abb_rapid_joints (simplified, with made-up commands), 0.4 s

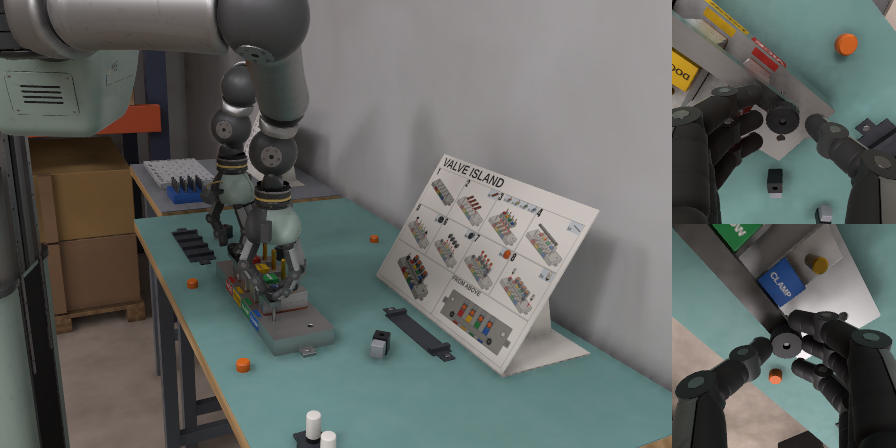R joints 95 32 -120 122 -64 -11 -171, 393 -144 96, 0 0 -100, 98 -22 0, 22, tips 0 -19 145, 23 12 145, 0 21 147, -23 12 145. L joints 90 18 -116 129 -70 -17 164, 313 74 96, 0 0 -100, -83 56 0, 34, tips 0 27 145, 23 -25 146, 0 -25 146, -23 -25 146. Torso joints 869. Base. Camera 399 -1098 534, 10 94 -32, 100 -9 4
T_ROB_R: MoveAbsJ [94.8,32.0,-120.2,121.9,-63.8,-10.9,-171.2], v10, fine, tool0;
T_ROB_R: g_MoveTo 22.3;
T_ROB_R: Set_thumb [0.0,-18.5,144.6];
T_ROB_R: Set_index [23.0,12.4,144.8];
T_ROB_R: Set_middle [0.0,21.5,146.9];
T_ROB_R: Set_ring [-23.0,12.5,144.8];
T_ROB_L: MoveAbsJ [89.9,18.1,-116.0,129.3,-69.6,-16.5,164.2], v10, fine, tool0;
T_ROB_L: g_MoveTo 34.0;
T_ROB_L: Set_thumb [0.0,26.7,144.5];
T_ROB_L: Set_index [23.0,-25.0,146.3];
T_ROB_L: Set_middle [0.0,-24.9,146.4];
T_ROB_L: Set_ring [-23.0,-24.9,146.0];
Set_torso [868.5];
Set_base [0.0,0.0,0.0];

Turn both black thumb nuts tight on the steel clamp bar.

T_ROB_R: MoveAbsJ [94.4,32.0,-120.4,121.6,-63.5,-11.3,-171.6], v10, fine, tool0;
T_ROB_R: g_MoveTo 7.6;
T_ROB_R: Set_thumb [0.0,-11.7,141.9];
T_ROB_R: Set_index [23.0,13.2,144.9];
T_ROB_R: Set_middle [0.0,8.1,142.3];
T_ROB_R: Set_ring [-23.0,13.2,144.9];
T_ROB_L: MoveAbsJ [89.8,18.2,-116.0,129.2,-69.5,-16.6,164.0], v10, fine, tool0;
T_ROB_L: g_MoveTo 33.8;
T_ROB_L: Set_thumb [0.0,26.9,144.4];
T_ROB_L: Set_index [23.0,-24.5,146.3];
T_ROB_L: Set_middle [0.0,-24.3,146.5];
T_ROB_L: Set_ring [-23.0,-25.5,145.9];
